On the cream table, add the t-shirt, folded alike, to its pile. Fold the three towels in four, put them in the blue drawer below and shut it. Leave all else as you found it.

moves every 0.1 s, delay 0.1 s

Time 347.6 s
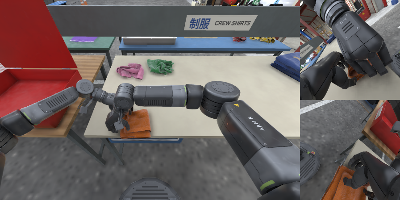C549 R465627315525597500403525501043t515518624i521576625m504576625r487576621l472578609e554569309 L465627339525597500403525501043t515482624i521424625m504424625r488424621l472422609e385579281 E500545

R501488499500500505500 L497488499500500505500e498487504
R502486499500500505500 L498486500500500505500
R502485499500500505500 L498485501500500505500
R502484499500500505500 L499485501500500505500
R502486499500500504500 L500487500500500504500
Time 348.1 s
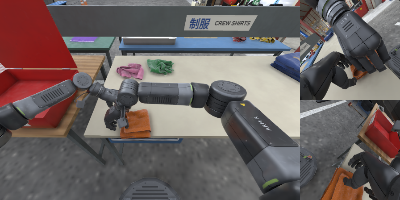C549 R465621315516599500401516501043t515518624i521576625m504576625r487576621l472578609e559568309 L463621340517599500401517501043t515482624i521424625m504424625r488424621l472422609e384573283 E500545

R501489499 L501489500500500503500
R501494499500500501500
L501497499
hold
hold
R510496501501503501500e510495501 L499496498500497501500
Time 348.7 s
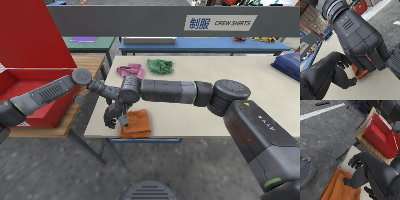C549 R465618315514599500401514501043t515518624i521576625m504576625r487576621l472578609e560568309 L463618340514599500401514501043t515482624i521424625m504424625r488424621l472422609e385572284 E500545

R520492502501507502500 L498493497500492502500
R532488503501511503500 L496489497499487503500
R539485504501514504500 L495487496499484503500
R543485505501516504500 L494487496499482504500
R544486505501516504500 L493488495499481504500
